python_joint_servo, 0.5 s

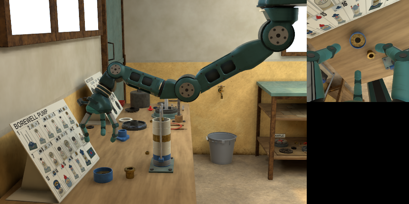R joints -21 52 58 25 -78 143, 628 260 170, 0 0 -100, -50 -87 0, 88, tips 0 -52 152, 45 26 152, -45 26 153. Torso joints 673. Base. Camera -223 1300 565, 50 -84 -20, -86 -51 -2
arm.servo_j([-0.369, 0.911, 1.004, 0.428, -1.356, 2.487])
arm.gripper.move(0.088)
arm.move_thumb(0.000, -0.052, 0.152)
arm.move_index(0.045, 0.026, 0.152)
arm.move_middle(-0.045, 0.026, 0.153)
torso.move(0.673)
base.move(0.000, 0.000, 0.000)

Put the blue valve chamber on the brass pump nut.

arm.servo_j([-0.368, 0.913, 1.015, 0.428, -1.369, 2.492])
arm.move_index(0.046, 0.026, 0.152)
arm.move_middle(-0.046, 0.027, 0.153)
torso.move(0.624)
